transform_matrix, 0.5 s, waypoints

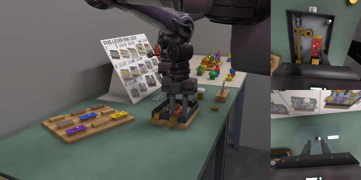R 538 -96 897, 0 0 -100, 38 -92 0, 34. L 322 78 888, 0 0 -100, -92 -38 0, 29. Base. Camera -214 708 1208, 74 -61 -28, -64 -77 -2
right matrix: 0.923 0.384 0.000 0.538 0.384 -0.923 -0.001 -0.096 0.000 0.001 -1.000 0.897; gripper: 0.034
left matrix: 0.382 -0.924 -0.002 0.322 -0.924 -0.382 -0.003 0.078 0.002 0.003 -1.000 0.888; gripper: 0.029
base: 0.000 0.000 0.000

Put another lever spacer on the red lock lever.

right matrix: 0.918 0.398 -0.004 0.539 0.398 -0.918 -0.003 -0.096 -0.005 0.001 -1.000 0.897
left matrix: 0.383 -0.924 0.004 0.322 -0.924 -0.383 0.007 0.078 -0.005 -0.006 -1.000 0.899; gripper: 0.044
